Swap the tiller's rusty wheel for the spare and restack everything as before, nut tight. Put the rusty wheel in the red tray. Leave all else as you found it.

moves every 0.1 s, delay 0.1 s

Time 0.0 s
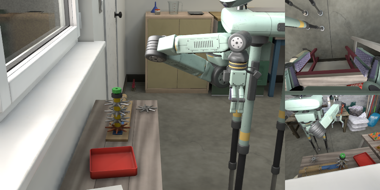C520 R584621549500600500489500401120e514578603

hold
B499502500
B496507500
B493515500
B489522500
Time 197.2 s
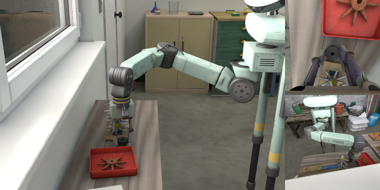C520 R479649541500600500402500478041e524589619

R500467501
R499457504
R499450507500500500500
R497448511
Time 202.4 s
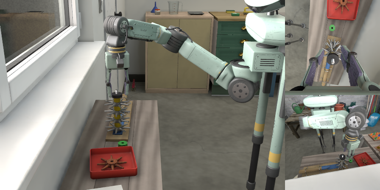C520 R476609556500600500402500482047e533572622

R508543471500504500500e483527493
R504549480
R503551487499502500500
R502550492
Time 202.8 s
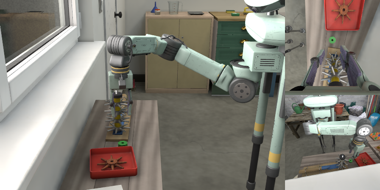C520 R479626543500600501401500487045e526581618

R501542496
R501533498
R500522500
R500512500
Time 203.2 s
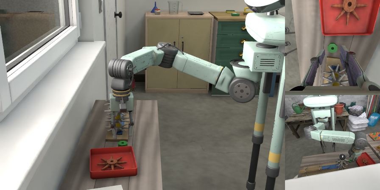C520 R479645541500600500401500488045e524589619

R500506500
R500503500
hold
hold
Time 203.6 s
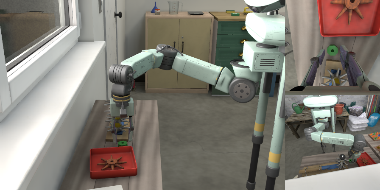C520 R479648541500600500401500488045e523591620

hold
R500505500500498500500
R500510500500496500500
R500512500500497500500
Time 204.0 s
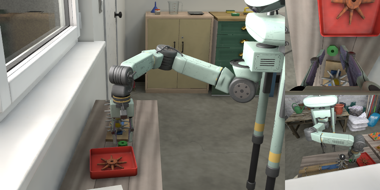C520 R479649541500600500401500487045e523592620

R500511500
R500507500
R500504500
R500502500
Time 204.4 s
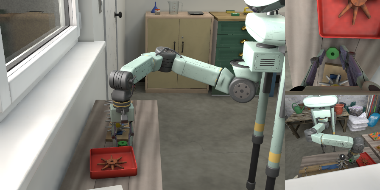C520 R479654541500600500401500485045e523594620

hold
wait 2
R500500500500500500483
hold
hold
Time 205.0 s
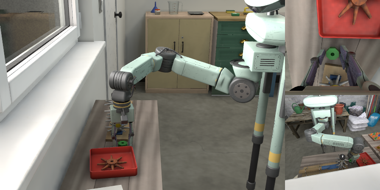C520 R479654541500600500401500485045e523594620

hold
hold
hold
R500500500500500500493
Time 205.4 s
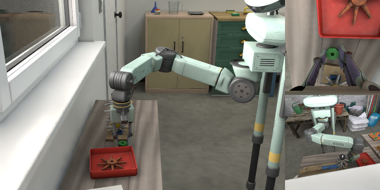C520 R479654541500600500401500485034e523594620

R500500500500500500504
R500496500
R500489500
R500477501500499500500
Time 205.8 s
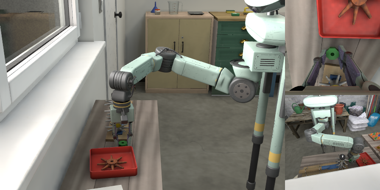C520 R479654541500600500401500485034e523594620

R500465502500497500500
R499454504500492500500
R498447507500485500500
R497445511501478500500
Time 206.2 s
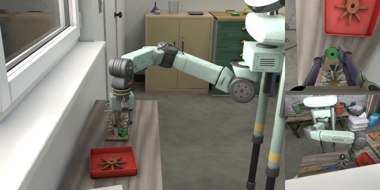C520 R479639542500600500402500479034e524588620

R496446514501470500500
R496451518500461500500
R495455522500454500500
R494460525501450500500
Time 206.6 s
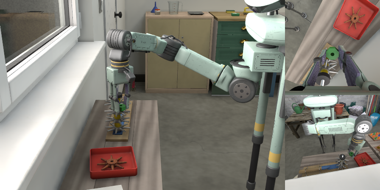C520 R478616548500600499422500438034e527580619

R493465526501446500500
R493474526501445500500
R493483526501446500500e504499507
R494493523500451500500e504499509
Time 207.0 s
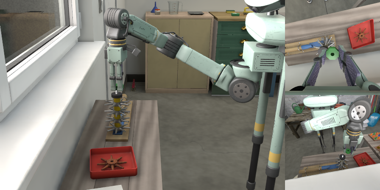C520 R475601559500600500488500401034e529578621

R496504518500462500500
R497511511500475500500
R499511504501490500500
R500507501
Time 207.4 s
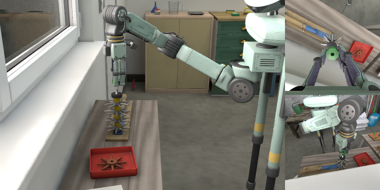C520 R474601567500600499544499410034e530580625

R500504500
hold
R500501500
hold
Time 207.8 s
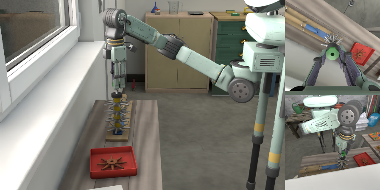C520 R473603567500600500546500411034e529581626

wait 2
R500502499
R499505499
R499506500
R500506500
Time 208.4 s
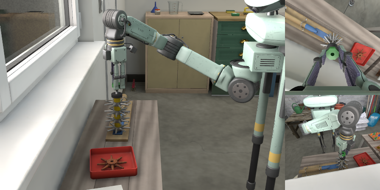C520 R473604567500600500546500411034e529582626

R500505500
R500505500
R500506500
R500506500
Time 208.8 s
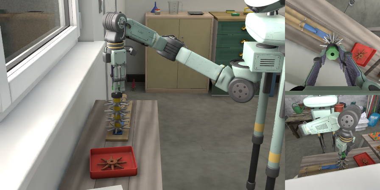C520 R473607567500600500546500411034e529583627

R500500500
hold
hold
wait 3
R500500500500519500500
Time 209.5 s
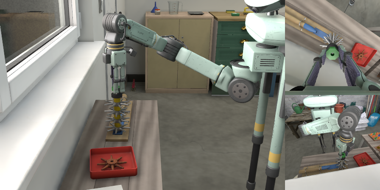C520 R473607567500600500546500411034e529583627

R500500500500540500500
R501500500500549500500
R501500500500552500500
R501500500500554500500
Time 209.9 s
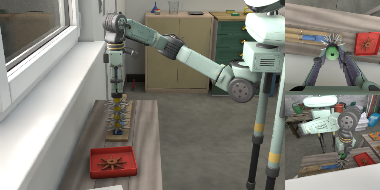C520 R473607567500600500500500400034e530581627

R501500500500555500500
R501500500500554500500
R501500500500554500500
R501500500500553500500
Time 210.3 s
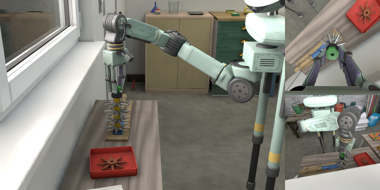C520 R473607567500600500427500432034e533577628

R500500500500553500500
R500500500500554500500
R500500500500553500500e502496500
R500500500500554500500
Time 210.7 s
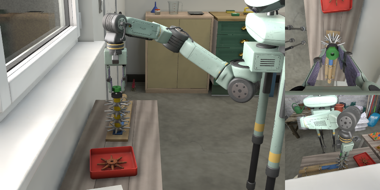C520 R473607567500600500400500505034e535572627

R500501499500554500500e499502500
R500501500500553500500
R500501500500551500500e500500500
R500501500500539500500e497505501
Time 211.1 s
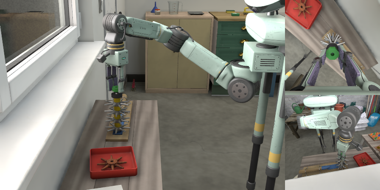C520 R473607567500600500435500576034e536572627

R500501500500525500500
R500501500500519500500
R500501500500517500500
R500501500500517500500
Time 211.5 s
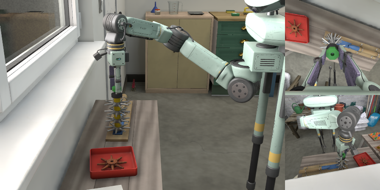C520 R473607567500600500476500597034e535572628

R500501500500520500500e500500500
R500501500500533500500e497506501
R500501500500546500500
R500501500500552500500e499502500
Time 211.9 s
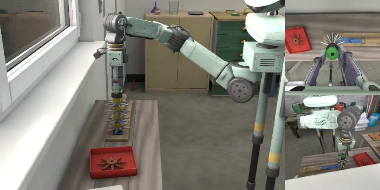C520 R473607567500600500513500599034e535572628

R500501500500554500500
R500501500500553500500e499501501
R500501500500553500500e498503501
R500501500500553500500e501500500
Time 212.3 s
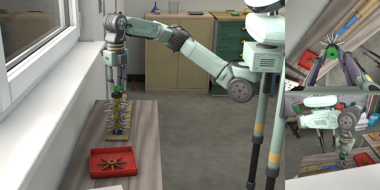C520 R473607567500600500580500560034e535572627

R500501500500553500500e500501500
R500501501500548500500
R500501501500539500500
R500501501500524500500
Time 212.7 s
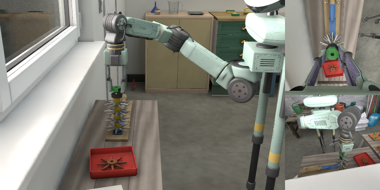C520 R473607567500600500600500496034e536572627

hold
hold
hold
R500500500
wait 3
R500500500500500500511
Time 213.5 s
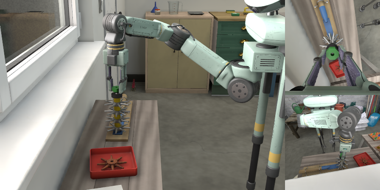C520 R473607567500600500595500467034e536570627

hold
hold
hold
R500500500500493500500
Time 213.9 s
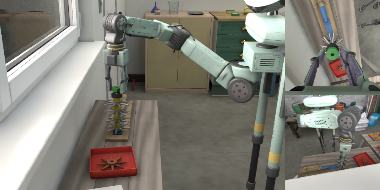C520 R473607567500600500594500467045e536570627

R500500500500474500500
R500500500500457500500
R500500500500448500500
R500501500500444500500
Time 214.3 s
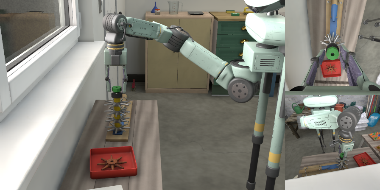C520 R473607567500600500599500513045e535572627

R500501500500443500500
R500500500500442500500
R500500500500441500500
R500500501500443500500
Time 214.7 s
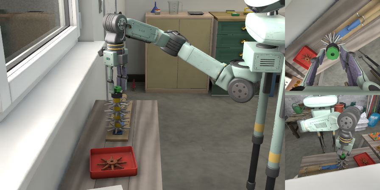C520 R473608567500600500554500584045e532578628

R500500500500441500500
R500500500500441500500
R500500500500442500500e499501499
R500500500500443500500
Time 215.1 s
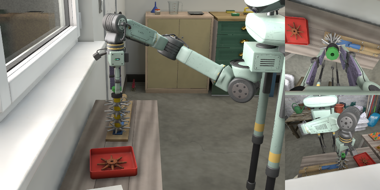C520 R473608567500600500470500595045e530582628

R500499500500442501500e500500500
R500500500500443500500e502497501
R501500500500442500500
R500500500500442500500e500500500
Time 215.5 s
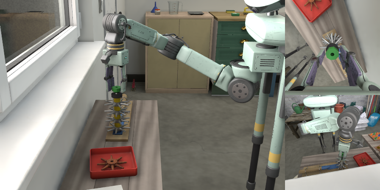C520 R473607567500600500407500537045e530581628

R500501500500443500500e501498500
R500499500500442500500
R500500500500442500500e499502500
R500501500500441500500e501498500
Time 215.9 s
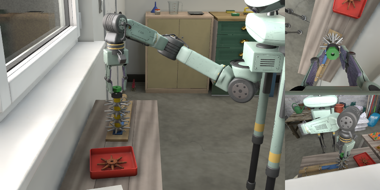C520 R473607567500600500412500453045e530582628

R500500500500441501500
R500499500500442500500e500499500
R500500500500441500500e501497500
R500500500500446500500
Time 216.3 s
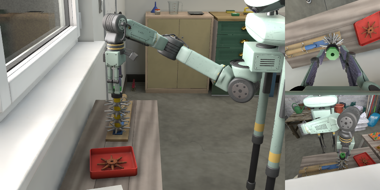C520 R473607567500600500481500402045e530582628

R500500500500452500500
R500500500500464500500
R500500500500482500500
hold
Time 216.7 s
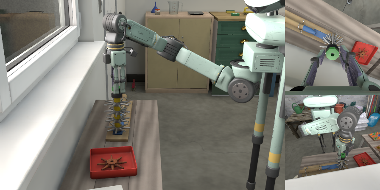C520 R473607567500600500540500408045e529584627

hold
R500500500500502500483
R500500500500506501500
R500500500500521500500
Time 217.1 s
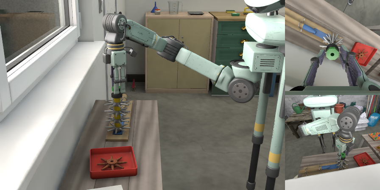C520 R473607567500600500542499409043e529584627

R500500501500539500500
R500500500500550500500
R500500500500555500500
R500500500500557500492
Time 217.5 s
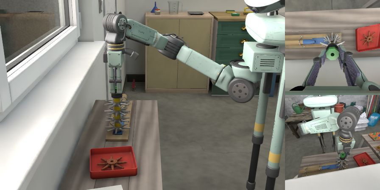C520 R473607567500600500483500401035e530581628

R500500500500558500500
R500500500500558500504
R500500500500557500500
R500500500500557500500e508485499
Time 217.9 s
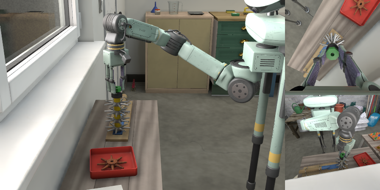C520 R473608567500600500413500450034e533577628

R500500500500558500500
R500500500500559500500e502497500
R500500500500557500500
R500500500499557500500e499502501
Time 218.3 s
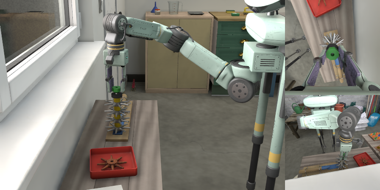C520 R473608567500600500407500536034e535572627

R500500500499557500500
R500500500500558499500e499503500
R500500500500557500500
R500500500499558500500e499502501
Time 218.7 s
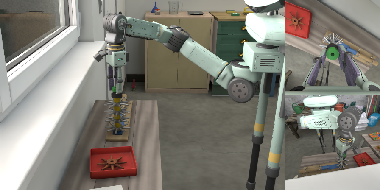C520 R473608567500600500456500590034e535572627

R500500500499559500500e499502501
R500500500499558500500e500500501
R500500500499557500500e500500501
R500500500499558500500e500501501
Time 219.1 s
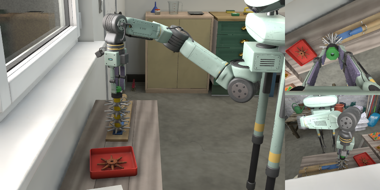C520 R473608567500600500551500586034e535572627

R500500500500557500500e500502501
R500500500500557500500
R500500500500557500500e500501501
R500500500500550500500
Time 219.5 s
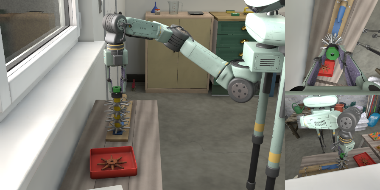C520 R473608567500600500599500516034e536572627

R500500500500541500500
R500500500500523500500
hold
R500500500500501500500
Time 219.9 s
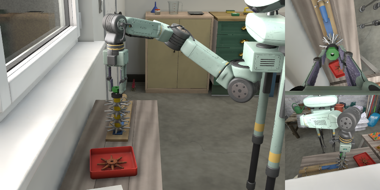C520 R473608567500600500595500468034e536571627

hold
R500500500500500500510
hold
hold
hold
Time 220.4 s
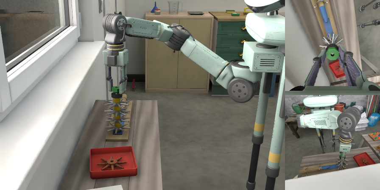C520 R473608567500600500595500468039e536570627

R500500500500497500500
R500500500500481500500
R500500500500464500500
R500500500500453500500e493514502
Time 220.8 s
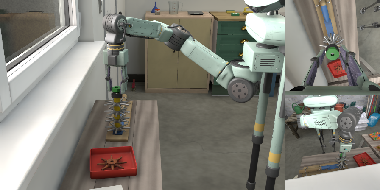C520 R473608567500600500598500479044e536571627

R500500500500447500500
R500500500500446500500
R500500500500446500500
R500500500500445500500
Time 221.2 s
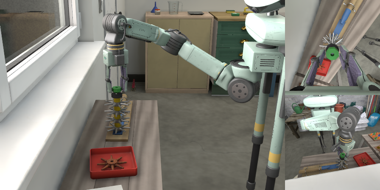C520 R473608567500600500585500552044e533577628

R500501500500446500500
R500500500500444500500
R500500500500445500500
R500500500500446500500e500501501
